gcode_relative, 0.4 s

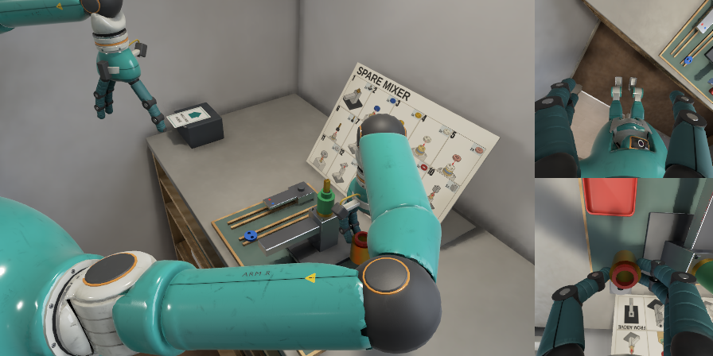R 455 -452 122, 0 0 -100, 46 89 0, 32, tips 0 -24 145, 12 25 146, -12 24 146. L 436 49 281, 0 0 -100, 0 -100 0, 126, tips 0 75 145, 12 -74 147, -12 -74 147. Base. Camera -107 -548 714, 69 37 -62, 45 -89 -3

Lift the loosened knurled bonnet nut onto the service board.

T1 G91 G1 X-2.2 Y-3.6 Z-38.5 A-0.1 B0.1 C-4.5 S16.9
